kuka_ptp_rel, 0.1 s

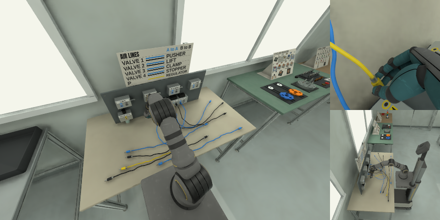R joints -9 47 -15 81 33 41 -123, 591 -2 94, 34 -44 -83, 0 88 -47, 9, tips 12 27 104, 20 49 106, 5 49 105. Torso joints 586. Base. Camera 14 127 760, 64 -28 -72, -40 -92 0

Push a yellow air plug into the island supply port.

PTP_REL {A1 0.03, A2 0.17, A3 0.01, A4 -0.29, A5 -0.04, A6 0.10, A7 0.08}
GRIP(0.0)
